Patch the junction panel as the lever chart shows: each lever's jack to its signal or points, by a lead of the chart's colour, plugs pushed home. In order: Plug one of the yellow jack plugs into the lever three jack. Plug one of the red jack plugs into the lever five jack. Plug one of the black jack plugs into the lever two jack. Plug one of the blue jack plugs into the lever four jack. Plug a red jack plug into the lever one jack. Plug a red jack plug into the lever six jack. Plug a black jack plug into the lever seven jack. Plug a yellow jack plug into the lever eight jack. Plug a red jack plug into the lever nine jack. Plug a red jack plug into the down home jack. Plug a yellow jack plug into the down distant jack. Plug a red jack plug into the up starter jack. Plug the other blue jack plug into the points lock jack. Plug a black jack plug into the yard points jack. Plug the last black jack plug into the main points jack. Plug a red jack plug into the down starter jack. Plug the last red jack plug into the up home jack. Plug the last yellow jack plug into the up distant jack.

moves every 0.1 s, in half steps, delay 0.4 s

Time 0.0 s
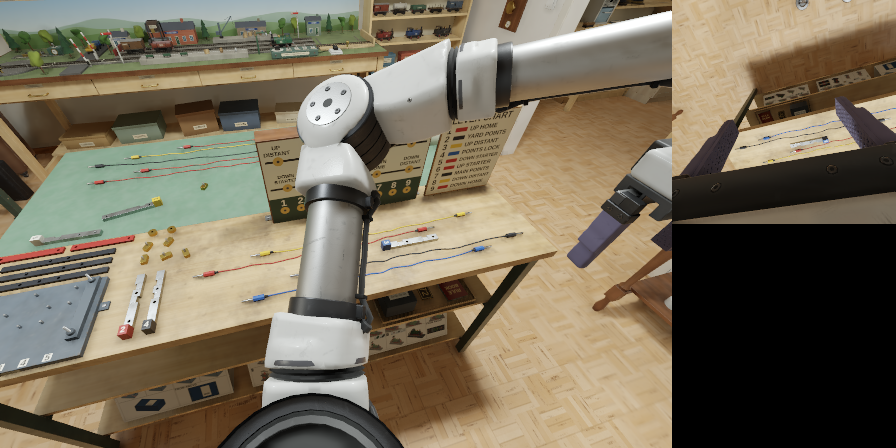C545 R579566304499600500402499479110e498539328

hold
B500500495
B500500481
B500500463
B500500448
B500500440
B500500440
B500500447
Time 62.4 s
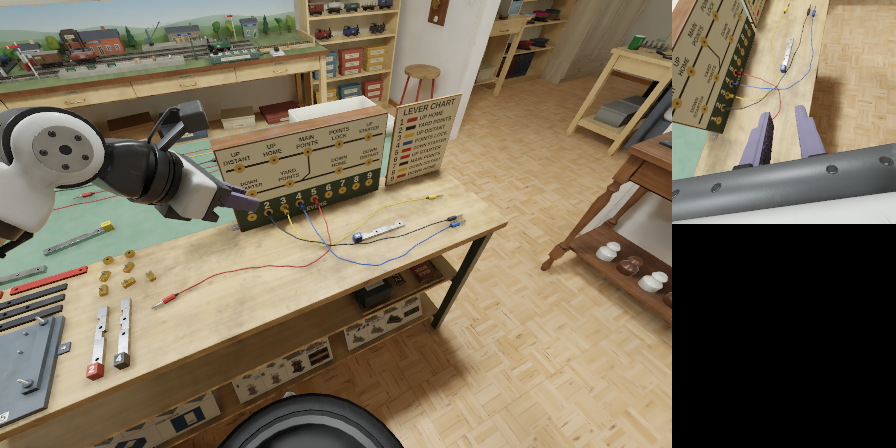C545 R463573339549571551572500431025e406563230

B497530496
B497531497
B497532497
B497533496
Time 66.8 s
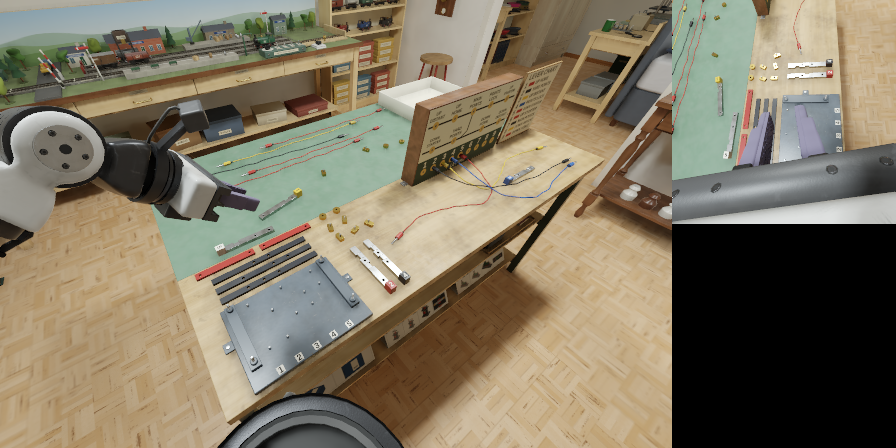C545 R466573339547571553574500433025e413563229

B496543495
B496542495
B496542495
B496541495
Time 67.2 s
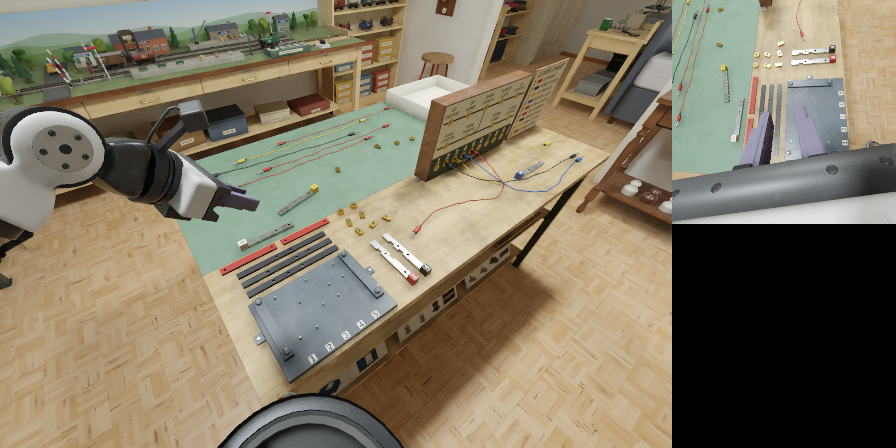C545 R465575337548571552574500432025e409566227

B496540495
B496538495
B496537496
B496537496
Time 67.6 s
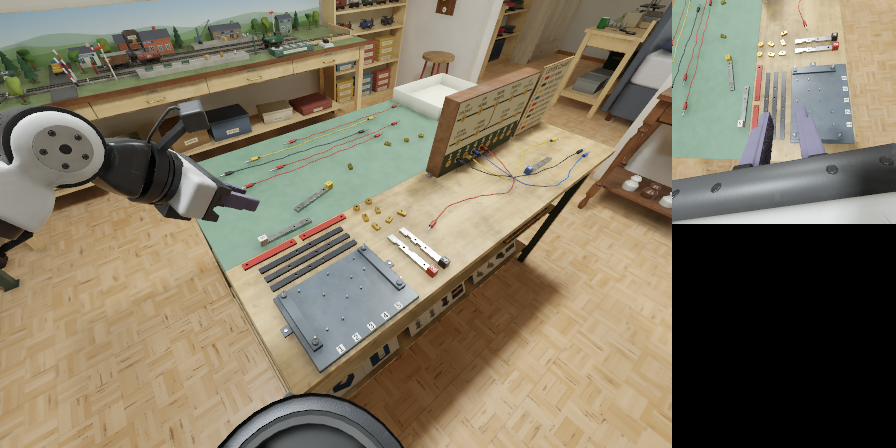C545 R463575336547571553574500433025e410565226

B496536496
B496535496
B497533496
B497532496
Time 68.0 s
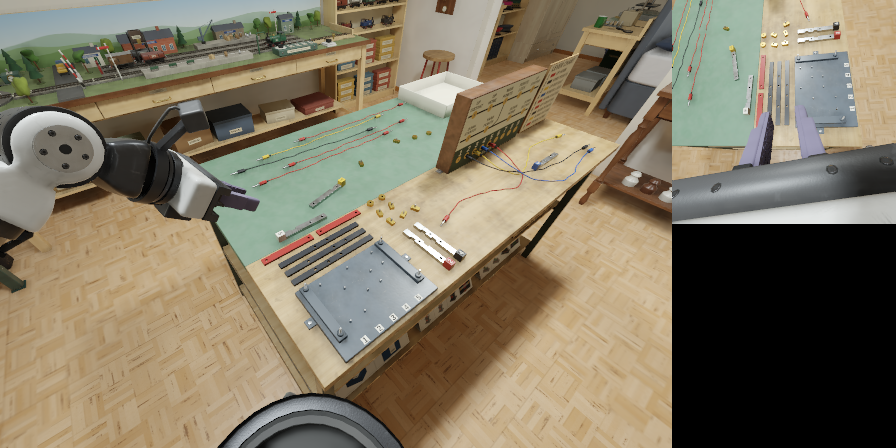C545 R463574341548571552574500432025e408565231

B497531496
B497530497
B497529497
B497528497
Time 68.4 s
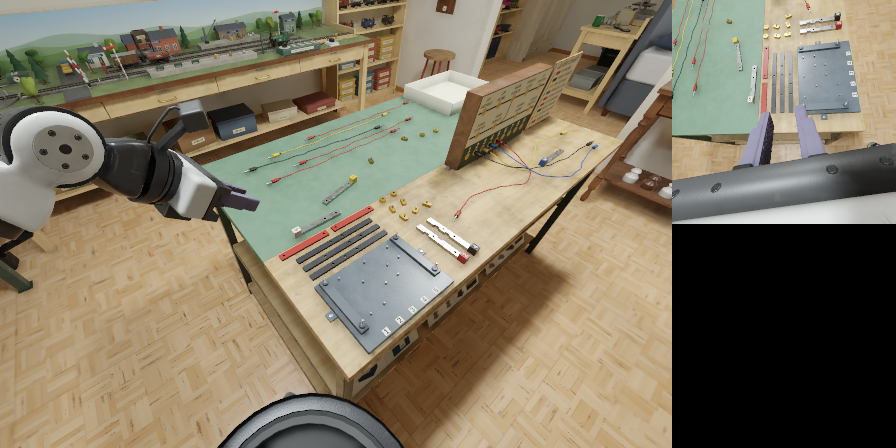C545 R464575337548571552574500432025e410565227

B497527497
B497525497
B498523497
B498522497
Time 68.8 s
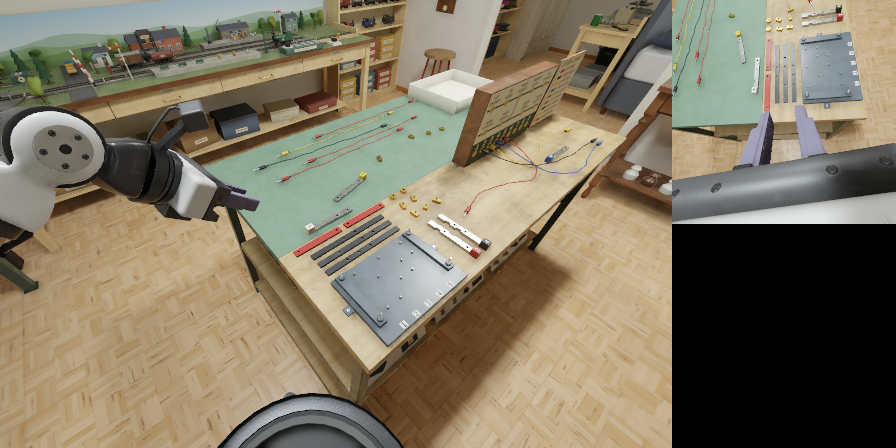C545 R464573335548571552574500432025e410564225

B498521497
B498520498
B498518498
B498517498
